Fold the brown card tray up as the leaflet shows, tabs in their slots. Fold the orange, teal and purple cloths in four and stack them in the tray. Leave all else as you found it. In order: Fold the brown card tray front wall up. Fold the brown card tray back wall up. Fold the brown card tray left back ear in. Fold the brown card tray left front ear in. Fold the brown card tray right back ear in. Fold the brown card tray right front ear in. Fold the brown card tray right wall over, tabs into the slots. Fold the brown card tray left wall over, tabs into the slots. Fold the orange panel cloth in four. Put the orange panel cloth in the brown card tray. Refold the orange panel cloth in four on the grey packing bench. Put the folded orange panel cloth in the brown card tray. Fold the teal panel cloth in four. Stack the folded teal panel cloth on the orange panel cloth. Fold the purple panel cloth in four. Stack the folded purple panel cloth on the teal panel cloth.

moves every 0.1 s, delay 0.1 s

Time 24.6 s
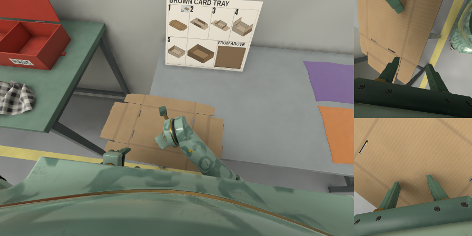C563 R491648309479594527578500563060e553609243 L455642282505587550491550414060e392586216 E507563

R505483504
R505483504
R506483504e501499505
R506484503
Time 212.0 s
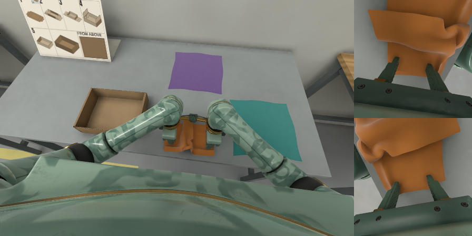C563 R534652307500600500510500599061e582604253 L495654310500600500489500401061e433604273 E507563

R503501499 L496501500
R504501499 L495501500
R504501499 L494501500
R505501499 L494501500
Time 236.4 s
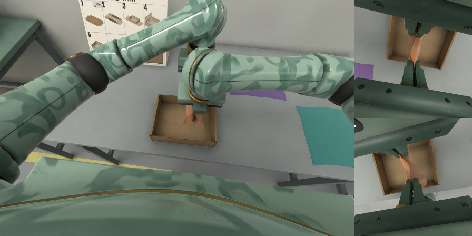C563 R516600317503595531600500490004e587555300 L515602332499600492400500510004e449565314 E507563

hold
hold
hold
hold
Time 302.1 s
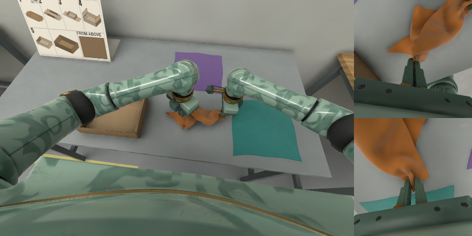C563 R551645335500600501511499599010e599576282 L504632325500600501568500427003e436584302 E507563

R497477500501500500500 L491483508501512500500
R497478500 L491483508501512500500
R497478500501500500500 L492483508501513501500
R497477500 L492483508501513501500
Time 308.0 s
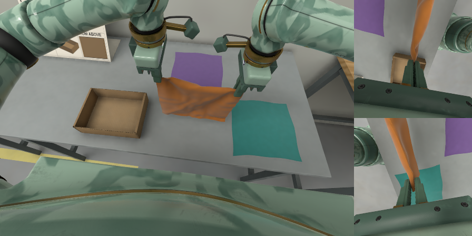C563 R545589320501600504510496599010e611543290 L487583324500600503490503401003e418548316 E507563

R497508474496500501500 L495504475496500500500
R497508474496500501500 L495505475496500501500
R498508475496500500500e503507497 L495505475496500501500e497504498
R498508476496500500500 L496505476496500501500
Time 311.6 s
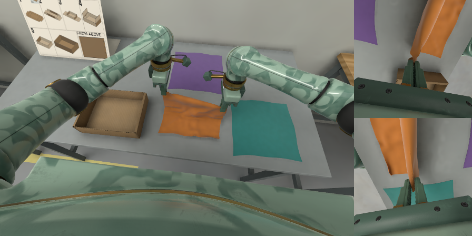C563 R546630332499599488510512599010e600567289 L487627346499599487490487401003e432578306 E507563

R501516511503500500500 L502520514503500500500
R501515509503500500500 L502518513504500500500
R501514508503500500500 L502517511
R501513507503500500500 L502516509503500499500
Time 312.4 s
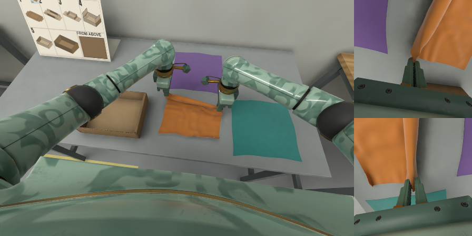C563 R547642340500600495510505599010e593574288 L488643355499600494490494401003e441581304 E507563

R500510505 L501513506502500499500
R500509505502500500500 L501511506503500500500
R501509504503500500500 L500511505503500500500
R500508503 L500510504
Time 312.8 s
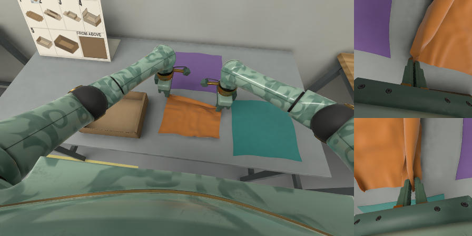C563 R547647342500600498510502600010e591576288 L488649358499600498489497401003e443582304 E507563

R500507502502500500500 L501509503502500500500
R500504501 L501505502
hold
hold
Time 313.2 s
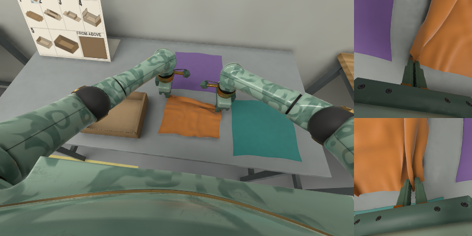C563 R547650343500600500510500600010e590577287 L488652359499600500490500401003e445582304 E507563

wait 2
R501500501 L500500500
R501502504 L499503500
R501503507 L499504500
R502504508 L499505499
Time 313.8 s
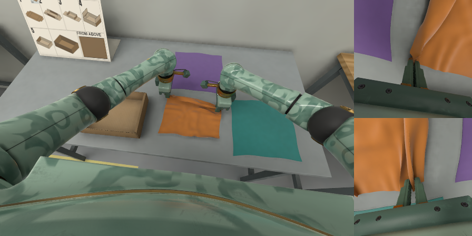C563 R547650344500600500510500600010e590577288 L488652360499600500490500401003e445582304 E507563

R502504506 L499504499
R501503503 L498504499
R501503501500501499510 L499503500500500500510
R501503502500501499507 L499503502500500500508
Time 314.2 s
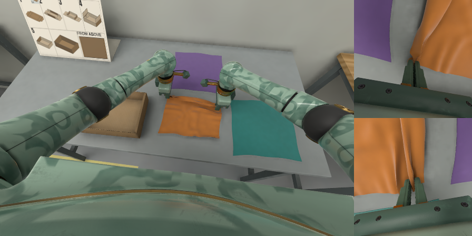C563 R548651347500600500510500600010e587577289 L488653360500600500490500401003e446582304 E507563

R501503503500500500511 L499502503500500500504
R501502503 L499501503
R501502503499500500510 L500500504500500500508
R501502503 L500500504
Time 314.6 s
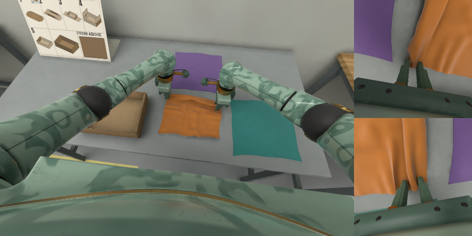C563 R548651348500600501510499599023e587577289 L488653361500600500490500401017e446581305 E507563

R501502503500500500507 L501501504500500500506
R501502503 L501501504
R501502503500500500507 L500501503501500501505
R500501503 L500501504
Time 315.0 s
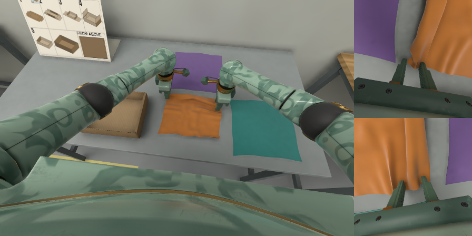C563 R548651350500600501510499599037e586577290 L488653362500600499490499401028e448580305 E507563

R500502503499500499506 L500501504500500500506
R501502504 L500502504
hold
R500502501 L500501501
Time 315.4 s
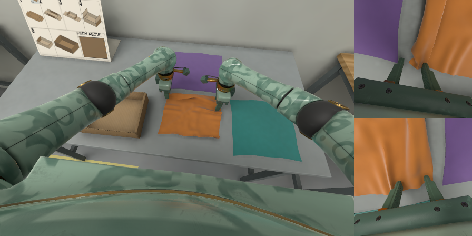C563 R548651351500600500510500599049e584576291 L488653364500600499489499401040e450579306 E507563

hold
hold
hold
R501495499 L500495501
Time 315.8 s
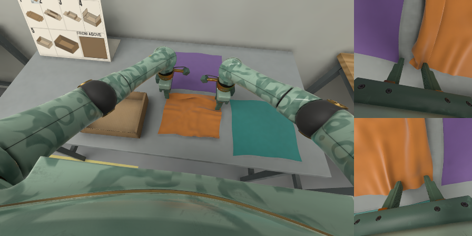C563 R548651352500600500510499599049e583576291 L488653364500600499489499401040e451578306 E507563

R501488499 L500488501
R500487500500500500497 L500486500
R499490498 L500489498
R499494496 L500494493
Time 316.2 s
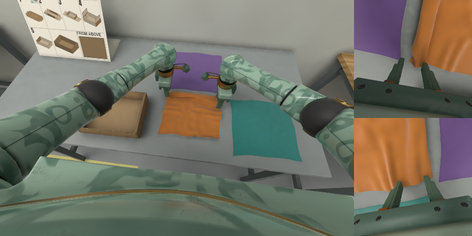C563 R548647351501600500510500599046e585575291 L488649364500600500489500401040e448579306 E507563

R499496493500500500497 L501498487
R497498488 L501499479
R496499484500500500497 L500499472
R496499482 L500499469
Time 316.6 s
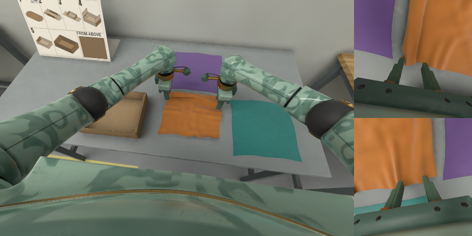C563 R547645348501600501510499599040e588575290 L489648357500600500489500401040e443582304 E507563

R497499482499500500497 L501500469
R497499485 L501500475
R498500489 L500500482
R498503493 L500503489
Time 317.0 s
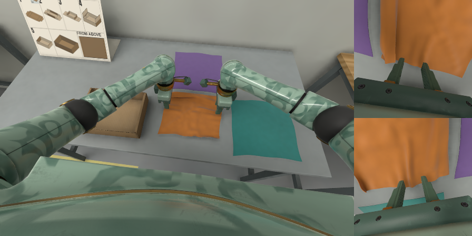C563 R546645341501600500510500599037e592576287 L489648346500600500489500401040e436588298 E507563

R499506496 L500506494
R500510498 L500509498
R500512499 L500510499
R500508499 L500507499
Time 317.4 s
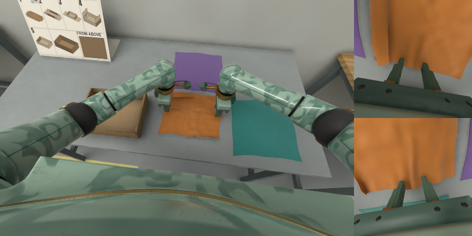C563 R546649339501600500510500599037e592577286 L489651343500600500489500401040e435589297 E507563

hold
hold
hold
R499498495500500500495 L500499498500500500492
R498498491 L500499496
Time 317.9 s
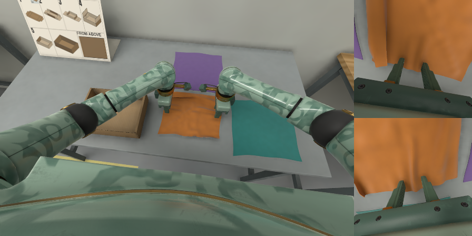C563 R546650339501600500510500599037e592578286 L489652343500600500489500401040e435590296 E507563

R498500493
R499502497 L500501499
hold
R500500500
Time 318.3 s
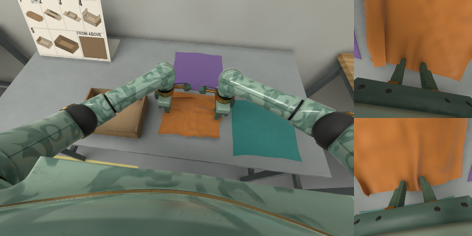C563 R545650337501600500510500599032e593579285 L489652342500600500489500401032e435590296 E507563

hold
hold
R500500500 L500501499
R500502500 L500502499
R500503500 L500503500
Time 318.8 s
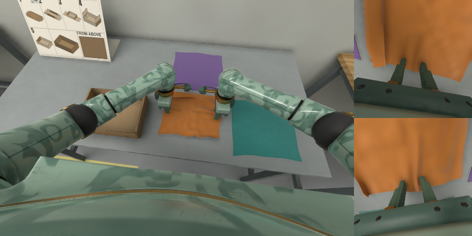C563 R545650337501600500510500599032e593579285 L489653342500600499489499401032e435590296 E507563

R500504499 L500504500
R500504499 L500504500
R500504499 L500504499
hold
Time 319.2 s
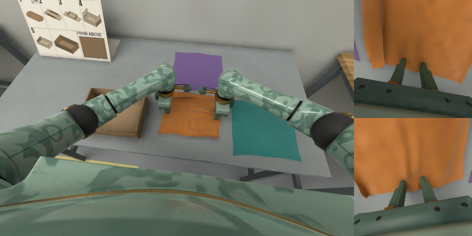C563 R545651338501600500510500599032e592579285 L489654343500600500489500401032e435590296 E507563

hold
R500504499500500500500
R500504499501500500500 L500504499499500500500
R500503499501500500500 L500503499498500500500
hold
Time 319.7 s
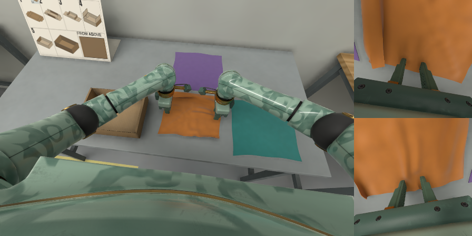C563 R545651338501600502510498599032e593579285 L489654343499600499489499401032e436590296 E507563

hold
hold
hold
R500504499 L500504499500500500500
R500504499499500501500
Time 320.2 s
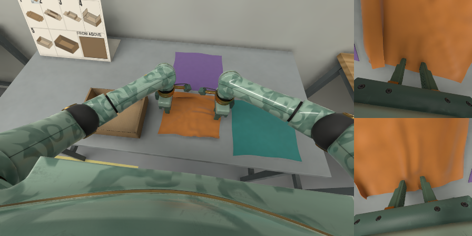C563 R545651337501600502510498599032e593579284 L489654343499600499489499401032e436590296 E507563

L500503499
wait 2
R500503499
hold
R500504499500500500495 L500504499500500500496
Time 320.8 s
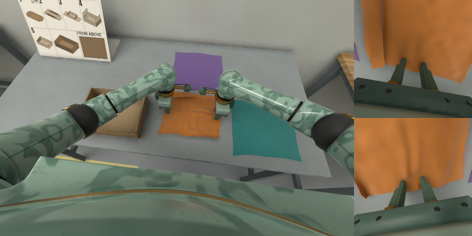C563 R545651337500600501510499599032e593579284 L489654343499600499489499401032e436590296 E507563

hold
hold
hold
R500503500500500500496 L500503499499500499495
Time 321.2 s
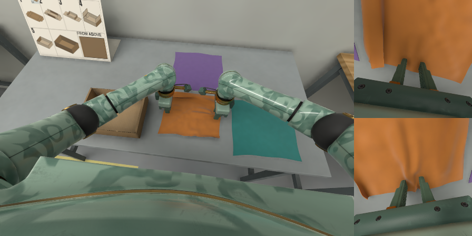C563 R545651337500600501510498599028e593579285 L489654343499600499489499401028e436590296 E507563

hold
R501504500 L499504500500500500500
hold
R501503499500500500496 L499504499500500500496
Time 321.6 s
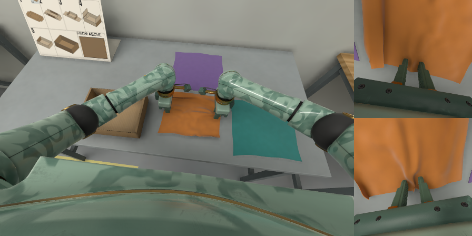C563 R545651338500600502510498599024e593579285 L489654343500600499489499401023e436590296 E507563

hold
R501504500
hold
R501504499499500500495 L499503500499500501496
hold
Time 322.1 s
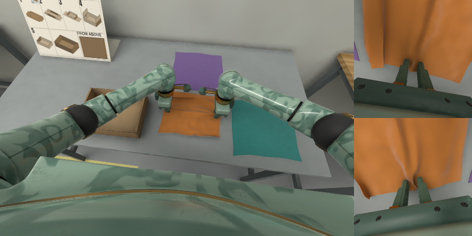C563 R545651338500600502510498599020e593579285 L489654343500600500490500401020e435591296 E507563

R501503500500500500500 L499504500
L499504499500500500500
R501504499500500500496 L499504499500500500496
hold
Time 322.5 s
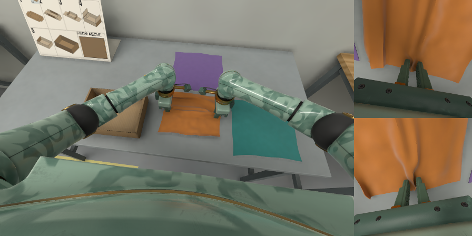C563 R545651338500600501510499599016e593579285 L489654343500600499490499401016e436590296 E507563

hold
L499503499
R501504499500500500496 L499503499500500500496
L499504500
hold
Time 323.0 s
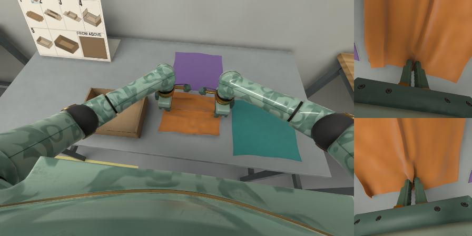C563 R546651337500600502510498599009e593579284 L489654343500600499490499401008e435591296 E507563

hold
R501504500499500500497 L499503500499500500497
R501504499499500500504
R501504499500500500492 L499504499500500500497
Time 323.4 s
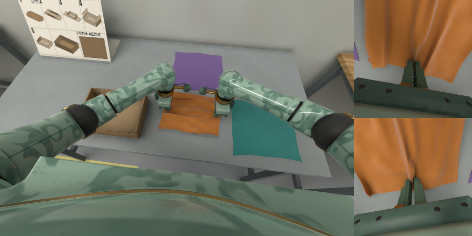C563 R545651337500600501510499599008e593579285 L489654343500600499490499401004e436590296 E507563

R501503500500500500497
hold
R501504499
hold
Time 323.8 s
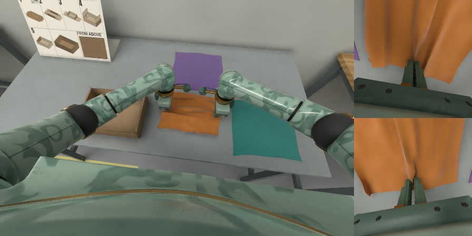C563 R545651337500600501510499599008e593579285 L489654343500600499490499401003e435590296 E507563

hold
hold
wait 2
R501496500 L499496499
R501489500 L499488499
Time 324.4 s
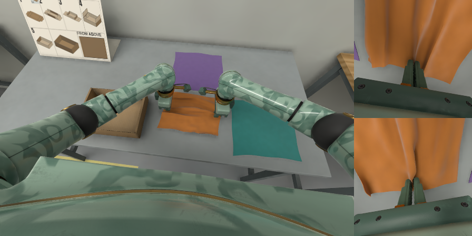C563 R546651337500600501510499599006e593579284 L489653343500600499490499401003e435590296 E507563

R500484500500500500497 L499483500
R500482499 L500482499
R499482499 L500482498
R499482499499500500500 L500482498
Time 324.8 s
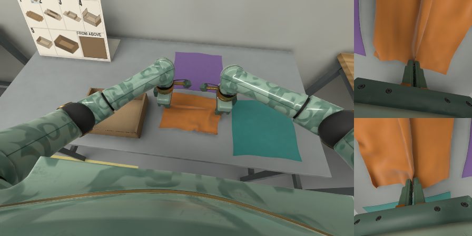C563 R546644337500600501510499599005e595577285 L489646342500600499490499401003e433589297 E507563

R500482499 L500482499
R500483499 L499483498500500501500
R500483499 L499483497
R500483499 L500483498501500500500
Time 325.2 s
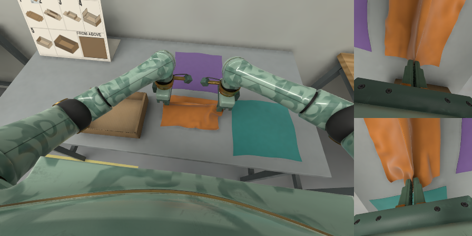C563 R545637337500600501510499600005e597573286 L489639341500600500490500401003e432587298 E507563

R500482498 L500482497
R500481498 L499481496
R499480496 L499480495
R499479494 L499479493
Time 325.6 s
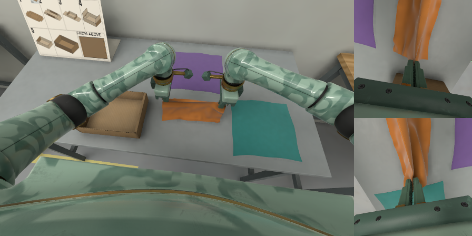C563 R545629336500600501510499599005e600570287 L489631340500600501490501401003e429585300 E507563

R500480493 L499480492
R500480492 L499480491
R499482491499500500500 L499482490
R499484490 L499485489
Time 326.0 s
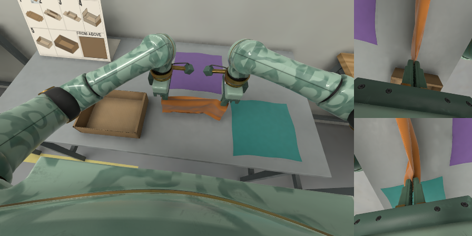C563 R545620333500600501510499600005e603565288 L489622337500600501490501401003e426581303 E507563

R499488489 L498488488
R499492488 L498491487e495497501
R498495486 L498495485
R498497482 L498497482499500500500
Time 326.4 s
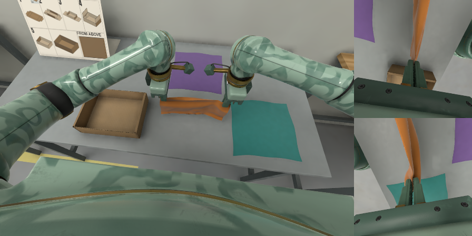C563 R544615328500600501510499600005e605562288 L488617331500600501490501401003e424578304 E507563

R498498478 L498498478
R497498475 L497499475
R497498473 L497499473
R497498473 L497499474e493501497
